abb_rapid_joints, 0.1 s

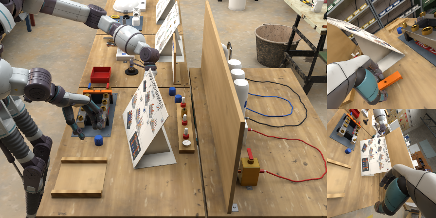R joints 65 110 -64 119 110 -33 -63, 488 -589 335, 37 -30 -88, 58 82 -4, 52, tips 21 22 153, 30 94 155, 6 94 155. L joints 71 36 -79 83 94 -51 -51, 687 59 27, 1 0 -100, -10 100 -1, 38, tips 21 -28 153, 30 -87 154, 6 -87 154. Torso joints 543. Base. Camera 731 -1712 1185, 2 83 -56, 100 -2 1
T_ROB_R: MoveAbsJ [64.8,110.4,-64.0,119.0,109.5,-32.7,-62.6], vmax, fine, tool0;
T_ROB_R: g_MoveTo 51.8;
T_ROB_R: Set_thumb [21.1,21.9,153.3];
T_ROB_R: Set_index [29.7,94.2,154.8];
T_ROB_R: Set_middle [5.9,93.9,154.5];
T_ROB_L: MoveAbsJ [71.2,36.3,-79.2,82.8,94.2,-51.1,-50.5], vmax, fine, tool0;
T_ROB_L: g_MoveTo 38.3;
T_ROB_L: Set_thumb [21.2,-28.4,153.0];
T_ROB_L: Set_index [29.6,-87.2,154.0];
T_ROB_L: Set_middle [6.2,-86.9,153.9];
Set_torso [543.2];
Set_base [0.0,0.0,0.0];

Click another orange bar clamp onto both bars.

T_ROB_R: Set_index [29.6,94.3,154.2];
T_ROB_R: Set_middle [5.9,93.7,154.3];
T_ROB_L: MoveAbsJ [71.0,36.2,-79.2,82.6,94.1,-50.9,-50.7], vmax, fine, tool0;
T_ROB_L: g_MoveTo 37.8;
T_ROB_L: Set_thumb [21.4,-27.7,152.9];
T_ROB_L: Set_index [29.6,-87.3,154.0];
T_ROB_L: Set_middle [6.2,-86.2,153.9];
Set_base [0.0,0.1,0.0];
